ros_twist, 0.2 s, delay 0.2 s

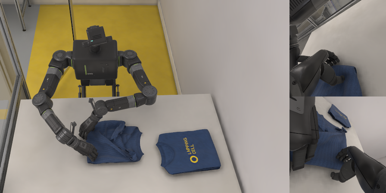R 653 -45 823, 3 9 -100, 24 97 9, 50, tips 15 14 124, 21 79 125, 4 79 125, -13 79 122, -27 82 109. L 495 -54 823, -3 6 -100, -48 87 7, 50, tips 15 -14 125, 21 -79 125, 4 -79 125, -13 -79 122, -28 -82 109. Base. Camera 1600 71 2465, -64 12 -76, 9 99 8

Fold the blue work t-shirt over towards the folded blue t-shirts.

right_twist: {linear: {x: -0.001, y: 0.001, z: -0.006}, angular: {x: 0.00, y: 0.00, z: 0.00}}
right_gripper: {position: 0.050}
right_thumb: {thumb_x: 0.000, thumb_y: 0.000, thumb_z: 0.000}
right_index: {index_x: 0.000, index_y: 0.000, index_z: 0.000}
right_middle: {middle_x: 0.000, middle_y: 0.000, middle_z: 0.000}
right_ring: {ring_x: 0.000, ring_y: 0.000, ring_z: 0.000}
right_little: {little_x: 0.000, little_y: 0.000, little_z: 0.000}
left_twist: {linear: {x: 0.002, y: 0.002, z: -0.013}, angular: {x: 0.00, y: 0.00, z: 0.00}}
left_gripper: {position: 0.050}
left_thumb: {thumb_x: 0.000, thumb_y: 0.000, thumb_z: 0.000}
left_index: {index_x: 0.000, index_y: 0.000, index_z: 0.000}
left_middle: {middle_x: 0.000, middle_y: 0.000, middle_z: 0.000}
left_ring: {ring_x: 0.000, ring_y: 0.000, ring_z: 0.000}
left_little: {little_x: 0.000, little_y: 0.000, little_z: 0.000}
cmd_vel: {linear: {x: 0.000, y: 0.000}, angular: {z: 0.00}}
